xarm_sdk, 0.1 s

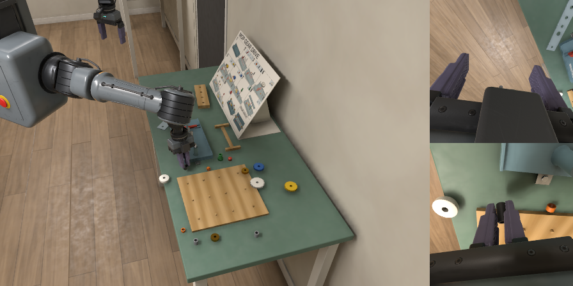R 250 -485 51, -9 -16 -98, 85 -52 0, 14. L 529 19 372, 0 0 -100, 0 -100 0, 94. Base. Camera -648 -1059 1067, 68 33 -65, 44 -90 0
right.set_servo_cartesian([249.5, -485.2, 50.9, 180.0, 10.5, 58.6])
right.set_gripper_position(131)
left.set_servo_cartesian([529.4, 19.4, 371.8, -180.0, 0.0, 0.0])
left.set_gripper_position(850)
base.move(0.0, 0.0, 0.0)

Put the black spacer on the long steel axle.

right.set_servo_cartesian([250.8, -484.1, 49.7, 179.9, 14.1, 59.1])
right.set_gripper_position(0)
left.set_servo_cartesian([529.5, 19.5, 371.5, -180.0, 0.0, 0.0])
base.move(0.2, 0.1, 0.0)
